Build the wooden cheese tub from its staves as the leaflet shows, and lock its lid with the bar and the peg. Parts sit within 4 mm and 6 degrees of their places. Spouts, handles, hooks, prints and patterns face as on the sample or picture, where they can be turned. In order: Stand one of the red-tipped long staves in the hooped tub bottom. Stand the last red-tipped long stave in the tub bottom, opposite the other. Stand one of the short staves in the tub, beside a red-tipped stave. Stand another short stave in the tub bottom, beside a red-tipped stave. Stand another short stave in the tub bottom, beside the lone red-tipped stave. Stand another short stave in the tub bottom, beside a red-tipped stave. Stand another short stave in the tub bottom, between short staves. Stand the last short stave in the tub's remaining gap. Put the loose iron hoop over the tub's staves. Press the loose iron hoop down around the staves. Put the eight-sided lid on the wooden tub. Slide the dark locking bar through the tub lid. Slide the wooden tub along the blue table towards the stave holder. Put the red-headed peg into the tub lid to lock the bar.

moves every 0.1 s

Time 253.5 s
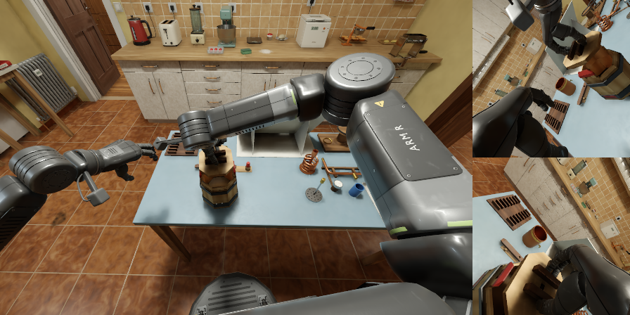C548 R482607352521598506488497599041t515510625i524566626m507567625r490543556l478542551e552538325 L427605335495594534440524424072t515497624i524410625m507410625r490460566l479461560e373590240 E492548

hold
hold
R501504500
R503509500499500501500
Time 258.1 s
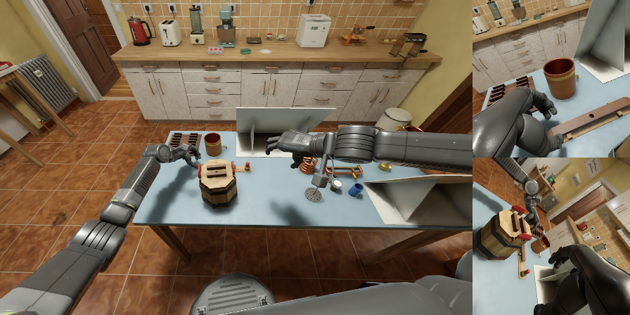C548 R536605345495594534418477553074t515502624i524591625m507591625r490540566l478539559e626545283 L453654383540591504498505400033t515477624i524429625m507429626r490460566l478461560e418609281 E492548

R502498499500498500500
L498500499500500500500
L499498499
R500499499
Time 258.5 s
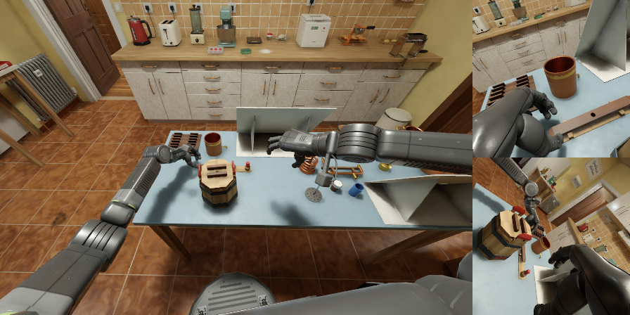C548 R537604345494594534417476551074t515502624i524591625m507591625r490540566l478539559e627545281 L453655384541591504498505400033t515477624i524429625m507429626r490460566l478461560e419610280 E492548

hold
hold
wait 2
R498499499 L498498499
R498499498
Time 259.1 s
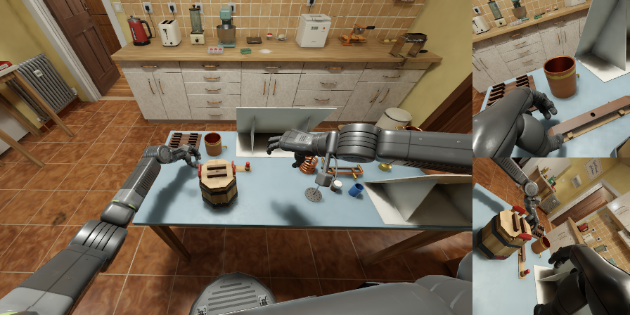C548 R537604345494594534417477551074t515502624i524591625m507591625r490540566l478539559e627545281 L453655384540591504498505400033t515477624i524429625m507429626r490460566l478461560e419610280 E492548

hold
hold
hold
L499506499
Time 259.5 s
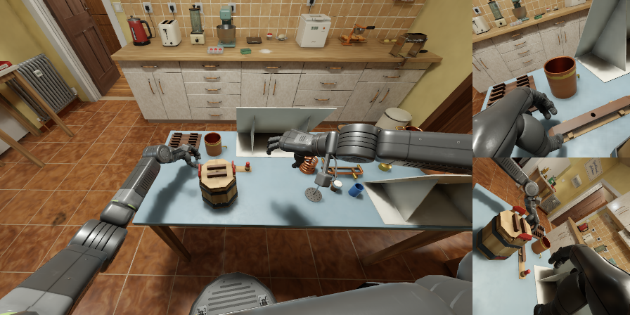C548 R536604345494594534417477551074t515502624i524591625m507591625r490540566l478539559e627545282 L453655384540591504498505400033t515477624i524429625m507429626r490460566l478461560e419610280 E492548

L498512499t500497500i500502500m500503500
L498515499500499499500t500494500i500504500m500506500
L499513500i500504500
L500508499t500495500i500504500m500506500
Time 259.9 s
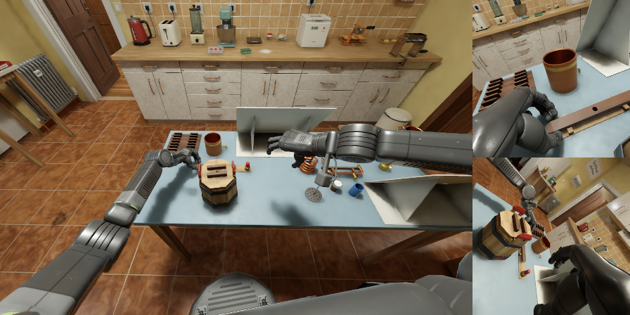C548 R537604345494594534417477551074t515502624i524591625m507591625r490540566l478539559e627545281 L452661384541591504499505400023t515472624i524433625m506435626r490460566l478461560e420610281 E492548

Lt500496500i500504500m500506500
L499499499t500496500i500504500m500506500
Lt500496500i500504500m500506499
Lt500501500i500505500m500500499
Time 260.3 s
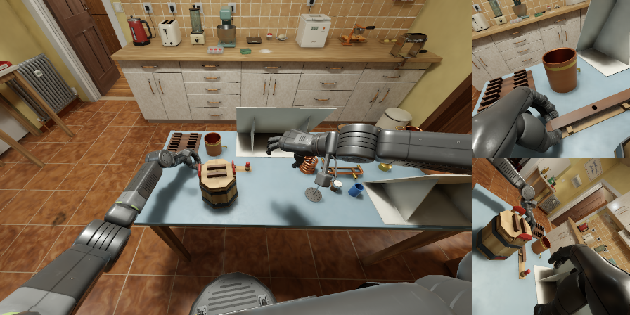C548 R536604345494594534417476551074t515502624i524591625m507591625r490540566l478539559e627545282 L452661384541591504499505400017t515471625i524438625m507439626r490460566l478461560e421610281 E492548

Li500505500
Lt500494499i500501500m500504499
L499494499t501485496i499503498m499508498r500500498l501500498
L499485499t501478493i499506497m499510496r500500497
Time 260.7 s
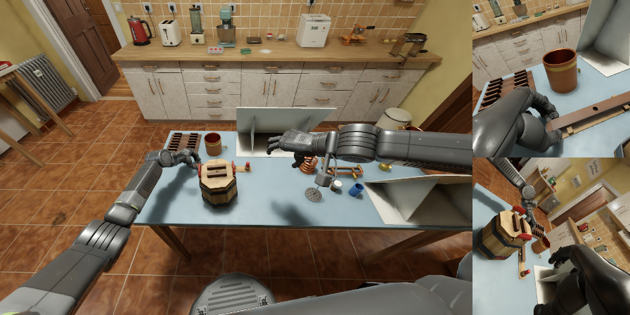C548 R536604345494594534417477551074t515502624i524591625m507591625r490540566l478539559e626545282 L452660384541591504499505400016t516470625i524438625m506440626r490460565l479461559e420610281 E492548

L497476498t502478492i498509496m499511495l501500497
L494469496t501479493r500500497
L485468492500499500500r500500497l501500497
L474470487500497500500i499509497r500500497
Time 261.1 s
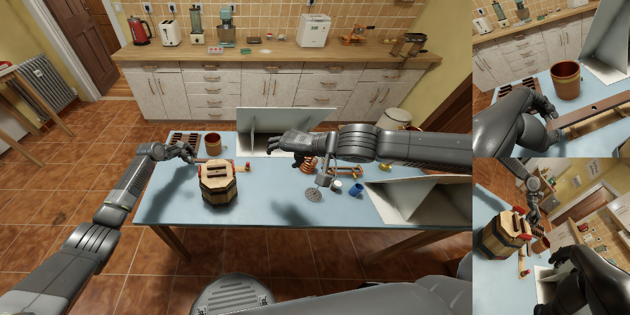C548 R536604345494594534417476551074t515502624i524591625m507591625r490540566l478539559e626545281 L448648382541591505500505400014t516469624i523439625m506440625r490460562l479461556e415610279 E492548

L464474482500496500500r500500497l500500498
L459476479500496499500r500500497l500500498
L457478478500496499500
L457478479500496499500r500499498l500499498
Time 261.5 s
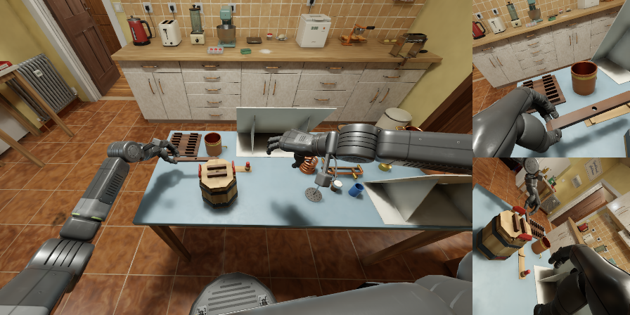C548 R537604345494594534417476551074t515502624i524591625m507591625r490540566l478539559e627545282 L434640375541591507506506400014t516469624i524439625m506440625r490460559l479461553e404610270 E492548

L458479478500496500500
L460479475500496500500
L464480469499496500500r499499499l500499499
L471483462499497499500
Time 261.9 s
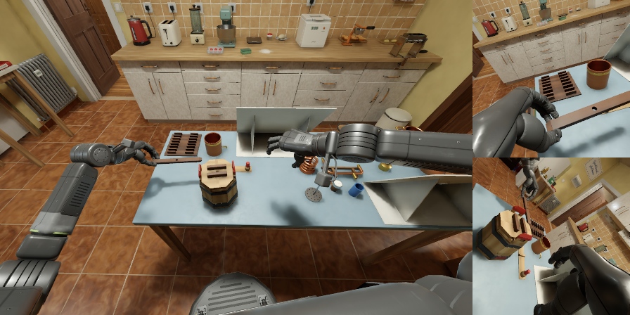C548 R537604345494594534417477551074t515502624i524591625m507591625r490540566l478539559e627545282 L416631363540591510513505401014t516469624i524439625m506440625r490459557l478459552e393608260 E492548

L482487456500498499500
L493491452500499500500m500511495r500499499l500499499
L501494456
L504496467
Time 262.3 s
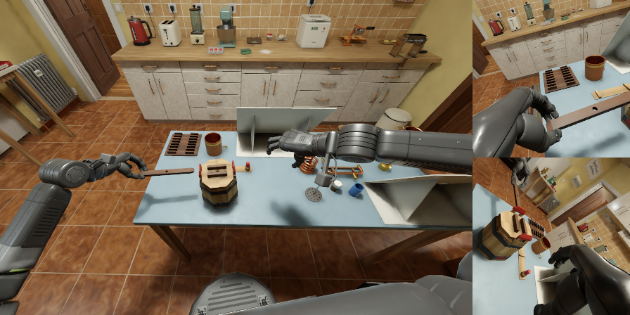C548 R537604345494594534417477551074t515502624i524591625m507591625r490540566l478539559e627545282 L413627345540591511514506401014t516469624i524439625m507440625r490458556l478458551e385607243 E492548

L503498480
L501499492
hold
hold
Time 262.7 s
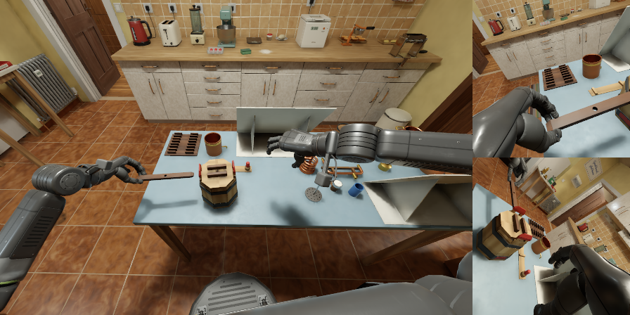C548 R537604345494594534417477551074t515502624i524591625m507591625r490540566l478539559e627545282 L414627342540591511514505401014t516469624i524439625m507440625r490458556l478458551e383606238 E492548

hold
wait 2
L501499500
L501500500
L501500500
